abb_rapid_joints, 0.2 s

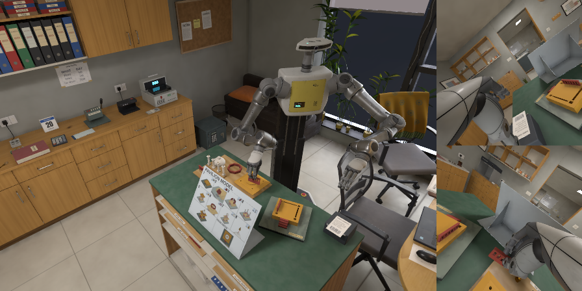R joints -4 30 -15 130 -12 -89 61, 490 -395 153, 18 -8 -98, 78 -60 19, 2, tips 18 45 132, 26 63 133, 6 63 132, -11 43 71. L joints 49 43 -61 104 32 -32 36, 697 29 232, 28 -31 -91, -62 67 -42, 104, tips 9 10 133, 25 -112 135, 6 -113 135, -11 -113 131. Torso joints 914. Base. Camera 1665 -641 1183, -83 3 -56, 7 100 -5
T_ROB_R: MoveAbsJ [-4.4,30.1,-14.8,129.9,-12.2,-89.4,60.5], vmax, fine, tool0;
T_ROB_R: g_MoveTo 2.4;
T_ROB_R: Set_thumb [17.8,44.7,132.1];
T_ROB_R: Set_index [25.8,63.4,133.1];
T_ROB_R: Set_middle [5.6,63.1,131.7];
T_ROB_R: Set_ring [-10.7,43.1,71.0];
T_ROB_L: MoveAbsJ [49.1,43.5,-61.5,104.4,32.3,-32.1,35.7], vmax, fine, tool0;
T_ROB_L: g_MoveTo 103.7;
T_ROB_L: Set_thumb [8.8,10.0,133.1];
T_ROB_L: Set_index [24.9,-112.4,134.9];
T_ROB_L: Set_middle [6.5,-112.6,135.3];
T_ROB_L: Set_ring [-11.4,-113.2,131.3];
Set_torso [914.2];
Set_base [0.0,0.0,0.0];

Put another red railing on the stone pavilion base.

T_ROB_R: MoveAbsJ [1.6,26.9,-19.4,126.9,-13.5,-91.1,59.7], vmax, fine, tool0;
T_ROB_R: g_MoveTo 0.0;
T_ROB_R: Set_thumb [22.5,66.3,121.5];
T_ROB_R: Set_index [23.2,53.5,129.2];
T_ROB_R: Set_middle [5.9,53.9,127.0];
T_ROB_R: Set_ring [-10.7,42.7,71.4];
T_ROB_L: MoveAbsJ [49.1,43.5,-61.5,104.4,32.3,-32.0,35.7], vmax, fine, tool0;
T_ROB_L: Set_thumb [8.8,9.9,133.1];
T_ROB_L: Set_index [24.9,-112.5,134.8];
T_ROB_L: Set_middle [6.5,-112.5,135.3];
Set_base [-0.1,0.0,0.0];
